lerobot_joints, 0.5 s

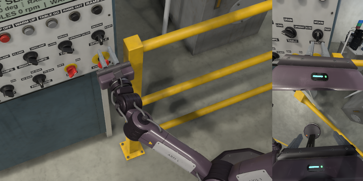R joints 155 16 -144 80 -84 64 126, 502 -209 1375, 0 0 -100, 0 -100 0, 110. L joints 33 14 -14 76 -38 -1 24, 728 49 1178, 71 -71 0, -71 -71 -1, 24. Torso joints 855. Camera 366 689 2221, 18 -46 -87, -92 -38 1
{"right_j1.pos": 155.4, "right_j2.pos": 15.5, "right_j3.pos": -144.2, "right_j4.pos": 80.4, "right_j5.pos": -83.9, "right_j6.pos": 63.6, "right_j7.pos": 126.2, "right_grip.pos": 100, "left_j1.pos": 33.2, "left_j2.pos": 13.6, "left_j3.pos": -13.7, "left_j4.pos": 75.7, "left_j5.pos": -38.1, "left_j6.pos": -0.9, "left_j7.pos": 24.1, "left_grip.pos": 22, "t1.pos": 854.9}

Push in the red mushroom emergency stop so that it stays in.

{"right_j1.pos": 155.4, "right_j2.pos": 15.5, "right_j3.pos": -144.2, "right_j4.pos": 80.4, "right_j5.pos": -83.9, "right_j6.pos": 63.6, "right_j7.pos": 126.2, "right_grip.pos": 100, "left_j1.pos": 29.6, "left_j2.pos": 13.1, "left_j3.pos": -16.0, "left_j4.pos": 65.3, "left_j5.pos": -35.2, "left_j6.pos": 9.9, "left_j7.pos": 16.0, "left_grip.pos": 0, "t1.pos": 854.9}
